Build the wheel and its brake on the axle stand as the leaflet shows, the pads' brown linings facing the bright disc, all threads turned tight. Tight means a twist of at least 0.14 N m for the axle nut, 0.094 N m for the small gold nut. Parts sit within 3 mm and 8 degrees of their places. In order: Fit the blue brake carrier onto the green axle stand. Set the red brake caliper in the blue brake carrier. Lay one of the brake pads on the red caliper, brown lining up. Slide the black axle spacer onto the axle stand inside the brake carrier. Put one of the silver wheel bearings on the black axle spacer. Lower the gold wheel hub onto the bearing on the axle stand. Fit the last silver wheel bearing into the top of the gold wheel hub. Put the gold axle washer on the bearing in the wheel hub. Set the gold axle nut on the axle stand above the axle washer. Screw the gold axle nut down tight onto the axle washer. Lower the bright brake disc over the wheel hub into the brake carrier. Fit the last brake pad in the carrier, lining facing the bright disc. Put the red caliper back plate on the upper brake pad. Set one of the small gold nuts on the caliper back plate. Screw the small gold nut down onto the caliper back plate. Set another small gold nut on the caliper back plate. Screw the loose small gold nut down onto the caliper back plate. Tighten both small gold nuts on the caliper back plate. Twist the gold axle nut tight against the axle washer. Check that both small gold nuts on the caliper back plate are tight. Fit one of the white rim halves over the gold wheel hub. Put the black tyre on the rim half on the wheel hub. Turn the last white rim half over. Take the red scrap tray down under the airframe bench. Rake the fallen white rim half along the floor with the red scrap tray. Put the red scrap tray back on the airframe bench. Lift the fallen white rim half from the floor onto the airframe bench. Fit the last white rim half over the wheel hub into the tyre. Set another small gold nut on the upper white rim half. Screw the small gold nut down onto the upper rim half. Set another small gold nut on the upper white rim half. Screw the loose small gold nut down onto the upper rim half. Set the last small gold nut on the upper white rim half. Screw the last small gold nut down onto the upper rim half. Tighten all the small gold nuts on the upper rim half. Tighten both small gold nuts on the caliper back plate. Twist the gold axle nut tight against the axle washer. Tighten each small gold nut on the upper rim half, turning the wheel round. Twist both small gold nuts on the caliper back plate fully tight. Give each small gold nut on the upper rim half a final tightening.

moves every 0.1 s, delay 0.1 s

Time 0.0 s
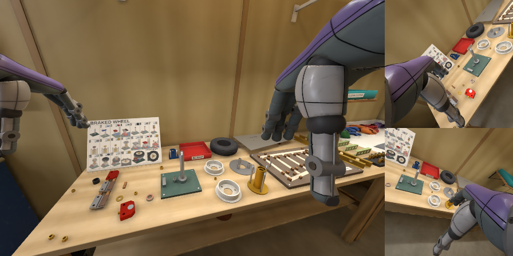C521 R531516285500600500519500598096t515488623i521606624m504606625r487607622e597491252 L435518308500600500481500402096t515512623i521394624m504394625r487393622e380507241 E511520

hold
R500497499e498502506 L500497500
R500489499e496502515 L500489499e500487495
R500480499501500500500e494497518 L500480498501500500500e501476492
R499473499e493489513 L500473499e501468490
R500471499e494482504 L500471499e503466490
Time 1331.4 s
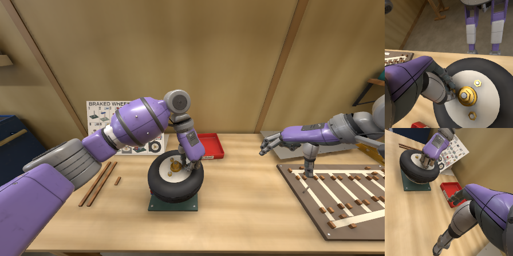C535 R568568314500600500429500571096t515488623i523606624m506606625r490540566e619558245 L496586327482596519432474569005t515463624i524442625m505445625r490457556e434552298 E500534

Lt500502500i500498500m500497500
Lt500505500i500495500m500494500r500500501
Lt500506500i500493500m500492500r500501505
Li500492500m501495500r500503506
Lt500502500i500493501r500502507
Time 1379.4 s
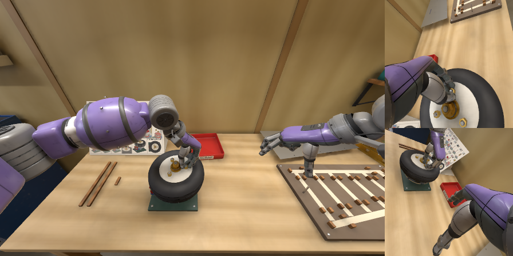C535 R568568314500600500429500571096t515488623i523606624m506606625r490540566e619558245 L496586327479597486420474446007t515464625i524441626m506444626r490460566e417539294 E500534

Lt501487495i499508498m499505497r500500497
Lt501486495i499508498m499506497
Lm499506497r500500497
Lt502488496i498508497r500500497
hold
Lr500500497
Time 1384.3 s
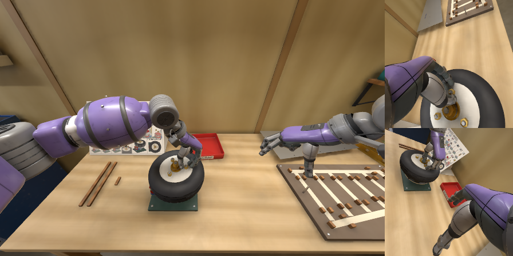C535 R568568314500600500429500571096t515488623i523606624m506606625r490540566e619558245 L497586327478597487416475452020t515470625i524434625m507436625r490460566e418539295 E500534

Lt500495500m500505500
Lt500495500i500504500m500505500
Lt500495500i500504501m500505500
Lt500501500m500505500
Li500505500m500500499
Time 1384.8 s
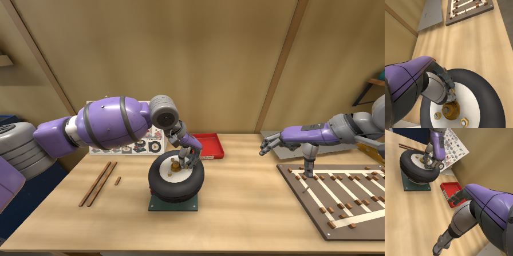C535 R568568314500600500429500571096t515488623i523606624m506606625r490540566e619558245 L496586327478597487416474452007t515464625i524441625m506443626r490460566e418539294 E500534

Lt500496499i499502499m500501499
Lt500491498i499502499m500503499r500500499
Lt501488497i499503499m500505499r500500497
Lt501488496i499505498m500506497
Lt501487496i499507498m499507497r500500497
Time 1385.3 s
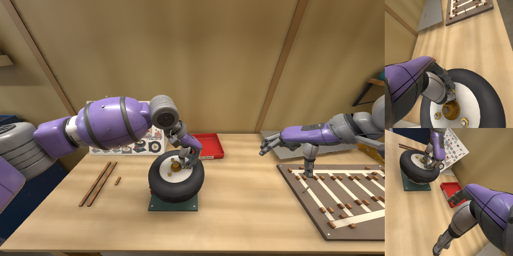C535 R568568314500600500429500571096t515488623i523606624m506606625r490540566e619558245 L496586327478597487416474453005t515463625i524443626m506444626r490460564e418539294 E500534

Lt501486495i498507497m499508496r500500497
Lm499509496
Lt502486495m500508496r500500497
L500501500500501500500t502483494i498508497m500509495
L500501500500505500500t503475489i498511496m500512494r500499498
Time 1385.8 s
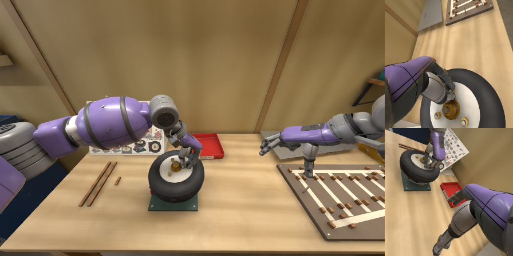C535 R568568314500600500429500571096t515488623i523606624m506606625r490540566e619558245 L496586327477597487416474453003t515462624i523444625m505445625r490460560e418539295 E500534

L501501500500512500500t503474488i498512495m500512493r500499498
L501501499500523500500t503474488m499513493
L501501498500532500500i497513495r500499499
L501501498500538500500
L501501498499538500500i496514494m501502500r500499499e511500505
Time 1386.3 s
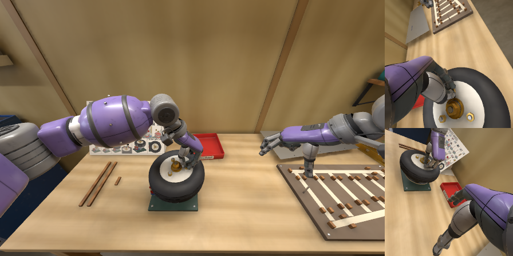C535 R568568314500600500429500571096t515488623i523606624m506606625r490540566e619558245 L496586327474597495406474479000t516459623i524443625m505452622r490459557e419540295 E500534

L502501499499526500500
L502501500500511500500t500477489i496516493m501499500r499499499
hold
Lt498477489m500498501
L501502500500499500500
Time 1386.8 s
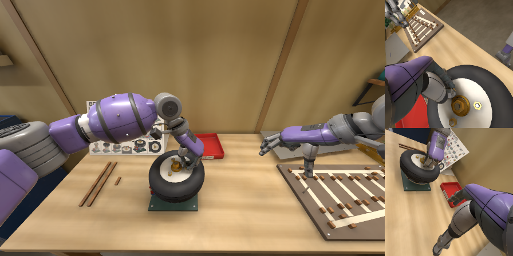C535 R568568314500600500429500571096t515488623i523606624m506606625r490540566e620558245 L496586327474597504404474514000t518459623i523442626m506453621r489457556e422540296 E500534

L501502500500492500500
L501502501500485500500i498518492m501497502
L501502500500488500500
L501502500
hold
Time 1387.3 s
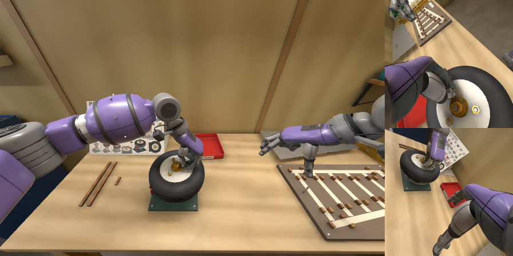C535 R568568314500600500429500571096t515488623i523606624m506606625r490540566e620558245 L496586327474597501403474500000t518459623i525443625m506453622r489457556e421540296 E500534

Lt497476489i495515494m500497502
hold
Lt498482492i496512495
Lt500494498i500505499m500499501
Lt501501500i501500500m500499500
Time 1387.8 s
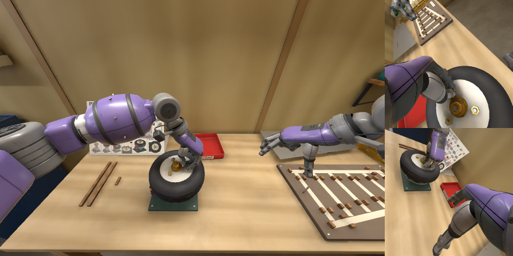C535 R568568314500600500429500571096t515488623i523606624m506606625r490540566e620558245 L496586327474597500403474499000t517459623i524442625m505453622r489457556e421539296 E500534

Lt500501500i501499499m500498500
Lt500501499i500498499m501497500
Lt500501500i500498500m501496501
Lt499505500i500495500m501490502r500501502
Lt498508500i500494500m500484503r500501505
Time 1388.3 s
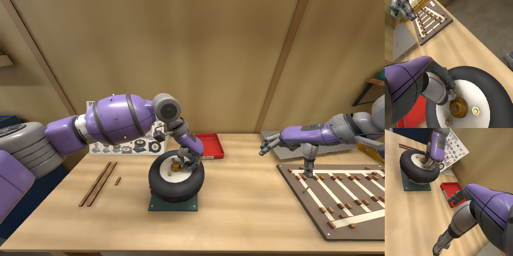C535 R568568314500600500429500571096t515488623i523606624m506606625r490540566e619558245 L496587327474596500404474500002t518463624i525441625m506451621r489457556e421540296 E500534

Lt497507500i499493500m500483504r501503506
Lt497507501i499493501m500490503r501502506
Lt499502501i499493502m500499502r500501505
Li499494502m500501501
Lr500500502
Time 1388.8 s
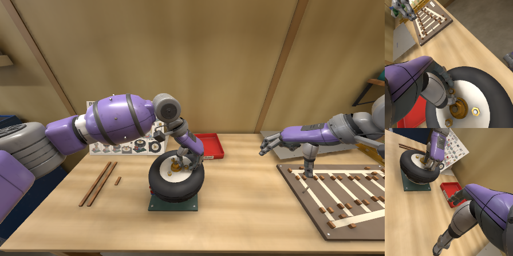C535 R568568314500600500429500571096t515488623i523606624m506606625r490540566e619558245 L497586327474597500403474500020t515470624i523435625m506435625r490460564e421540296 E500534

hold
L500501501500499500500i500495502
hold
Li501494502
L500502501500498500500i501494501
L500500501500488500500
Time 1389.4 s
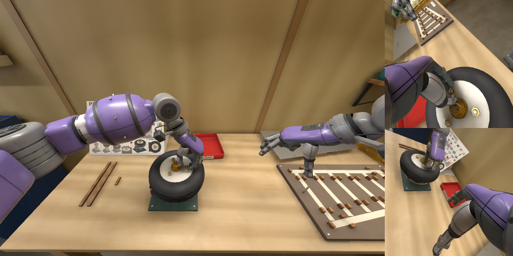C535 R568568314500600500429500571096t515488623i523606624m506606625r490540566e619558245 L497586327474597500403474499020t515470625i523435626m506436626r490460566e421540296 E500534

L500499501500476500500i501494501
L500500501500470500500
L500503501500470500500e494496498
L500504501501481500500i501497500
L499503501
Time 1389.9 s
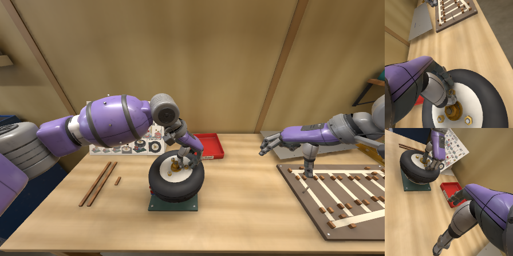C535 R568568314500600500429500571096t515488623i523606624m506606625r490540566e619558245 L497586327476597490411474463021t515470625i524433626m506436626r490460566e418538295 E500534

hold
hold
Lt500497500i500500501m500503500
Lt500494500i500504501m500505500
Li500505500m500505500
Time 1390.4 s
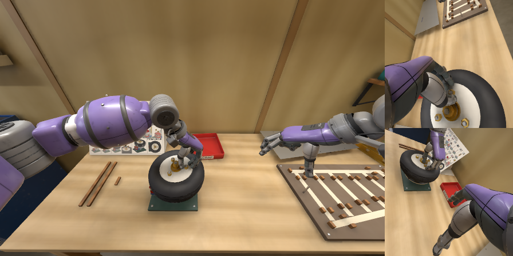C535 R568568314500600500429500571096t515488623i523606624m506606625r490540566e619558245 L497586327478597489413475457018t515469625i524434626m506437626r490460566e418538295 E500534

Lt500495500i500506500m500506500
Lt500499500i500506500m500506500
Li500505500m500506500
Li500506500m500501500
Lt500501500i500506500
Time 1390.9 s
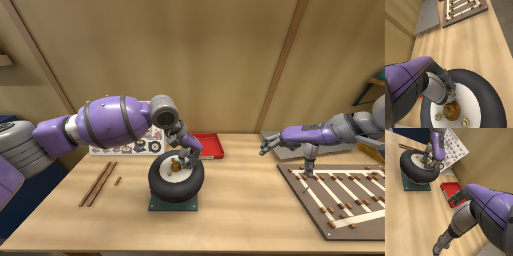C535 R568568314500600500429500571096t515488623i523606624m506606625r490540566e619558245 L497586327477597489413475457006t515465625i524444626m506445626r490460566e418538295 E500534

Lt500497499i499501499m500502499
Lt500492498i499502498m500505498r500500499
Lt501486496i498504498m500508497r500500497
Lt501489497
Lt501489496r500500497
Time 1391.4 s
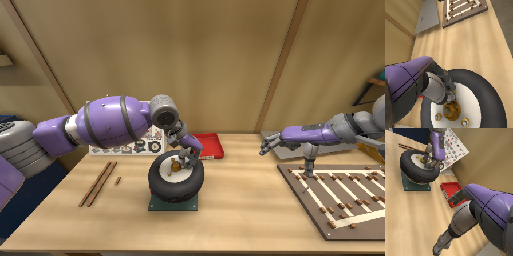C535 R568568314500600500429500571096t515488623i523606624m506606625r490540566e619558245 L497586327477597489413475457004t515464624i524446625m506445626r490460564e418538295 E500534

Lt501487496i498507497m499509495r500500497
Lt501486495m499510495
Lt501485495r500500497
hold
Lt502482494i498508497m500511495r500499497
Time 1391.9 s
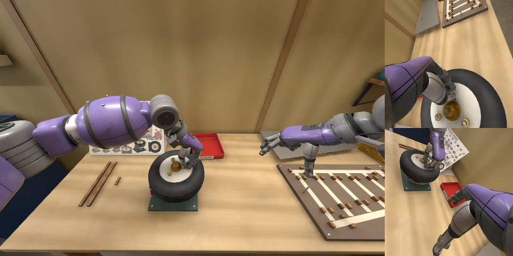C535 R568568314500600500429500571096t515488623i523606624m506606625r490540566e619558245 L497586327477597489413475457003t515463624i523446625m506445626r490460559e418538295 E500534

L500501500499505500500t503474489i497512495m499515492
L500501500499512500500t503473489
L500501499500523500500t503474488i497513494r500499499
L500501499500532500500i498515494m502509495
L500501499500538500500t502476489i497517493m502501500r500498499
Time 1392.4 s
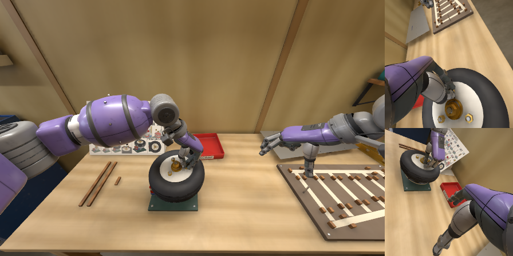C535 R568568314500600500429500571096t515488623i523606624m506606625r490540566e620558245 L496586327475597495406474478000t516460623i523444626m504455622r490458557e419538295 E500534

L501502499500538500500
L502502499500525500500i494519492
Lt498479490i496517492m499505496
L501501500500502500500
L501501501t498479491m500502499
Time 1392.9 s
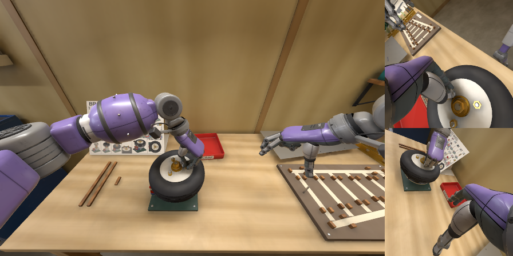C535 R568568314500600500429500571096t515488623i523606624m506606625r490540566e620558245 L496586327475597505405474519000t517459623i519444626m504459619r490457556e423540297 E500534

L501501501500499500500
L501501502500492500500e498496499
L502501503501485500500
L502501502501488500500
L501501501500494500500
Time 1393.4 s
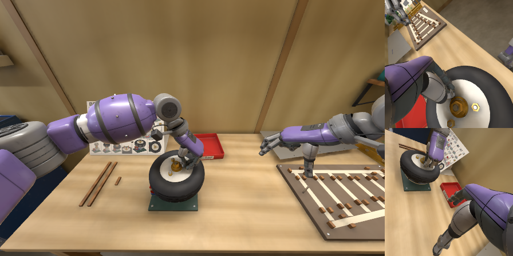C535 R568568314500600500429500571096t515488623i523606624m506606625r490540566e620558245 L496587327474597502404474507000t516459623i520445625m505459620r490457556e422539296 E500534

hold
hold
Lt502480490i500511496
L501502502i500511496
Lt501488494i501506497m501495502r500501502
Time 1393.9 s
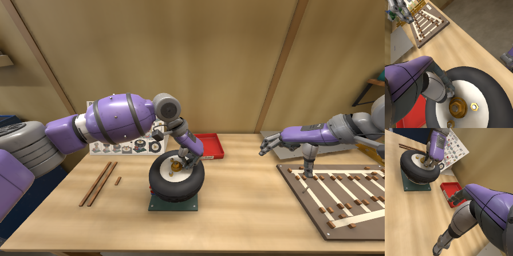C535 R568568314500600500429500571096t515488623i523606624m506606625r490540566e619558245 L496586327474597501404474504000t516456622i521448625m505460619r490457556e421539296 E500534

Lt499503500i501496500m500486505r500501505
Lt498513502i501489501m500483505r500504507
L502502501t498514502i501490501m501477507r500502507
Lm502474508r500501505
Lm502471510
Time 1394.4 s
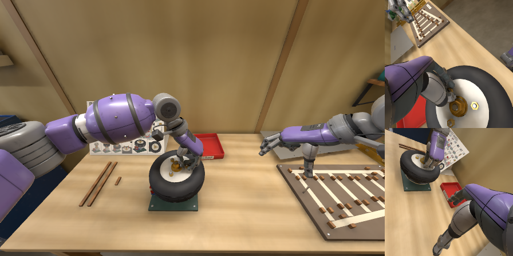C535 R568568314500600500429500571096t515488623i523606624m506606625r490540566e620558245 L496586327474597501404474504006t516467624i524438625m505455617r490460564e421539296 E500534

Li500499500m502471510
Lm502474509r500500501
Lm500495502
Lm500497502
Lm500499502
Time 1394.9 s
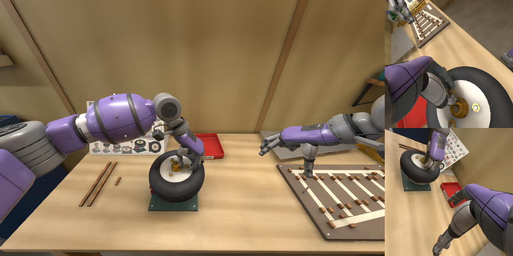C535 R568568314500600500429500571096t515488623i523606624m506606625r490540566e620558245 L497586327474597501403474504022t515470624i524437625m507431625r490460566e421539296 E500534

Lm500500502
L499502501500497500500
L498501503500480500500m500499501
L498499506500462501500m500500501
L498499505500453500500
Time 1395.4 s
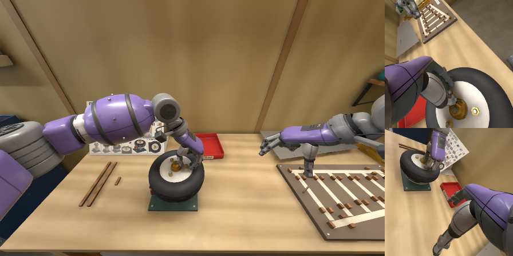C535 R568568314500600500429500571096t515488623i523606624m506606625r490540566e619558245 L496586327475597497404474487021t515471624i524437625m507434626r490460566e420539296 E500534

L500499503500451500500e494493498
L499500502500451500500m499501500
L499500501500451500500m499501499
L499502501500451499500m500502499
L499503501500454499500m500501499
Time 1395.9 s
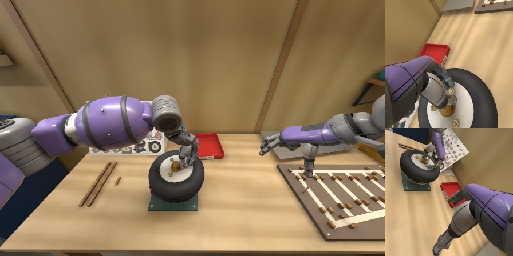C535 R568568314500600500429500571096t515488623i523606624m506606625r490540566e619558245 L496586328486597478449474418020t515471624i524437625m506435626r490460566e418537295 E500534

L500503500500470500500
hold
hold
Li500498500
Lt500498500i500501500m500503500
Lt500496500i500503500m500505500
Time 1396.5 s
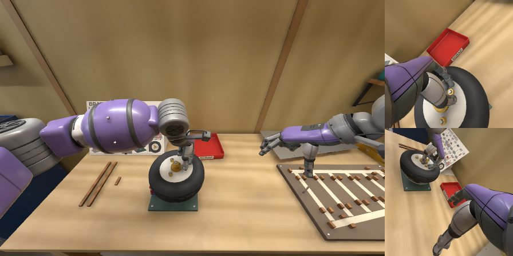C535 R568568314500600500429500571096t515488623i523606624m506606625r490540566e619558245 L497586328495597475481475405019t515471624i523438625m506436625r490460566e421537296 E500534

L500501500500500500500t500496500m500505500
Lt500496501i500503501m500505500
Lt500496501i500503501m500505500
Lt500495500i500504500m500500499
Lt500497499i500506500
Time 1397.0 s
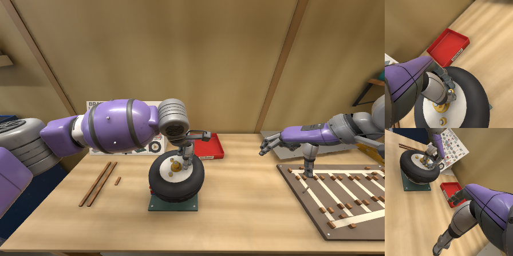C535 R568568314500600500429500571096t515488623i523606624m506606625r490540566e619558245 L497586328495597475481475405008t515465625i523443626m506442626r490460566e421537296 E500534

Lt500499499i500506500m500500499
Lt500496499i500501500m500502500
L499501500t500490497i499501498m500504499r500500498
Li499501498r500500497e499497500
Li499503498m500505498r500500497
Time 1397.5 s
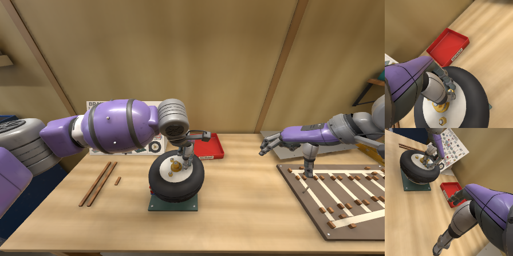C535 R568568314500600500429500571096t515488623i523606624m506606625r490540566e619558245 L497586328495597475480475405005t515463624i524446625m506441626r490460565e421538296 E500534

Lt501492498r500500497
hold
Lr500499498
hold
L500501500500503500500
L499501500500508500500r500500501
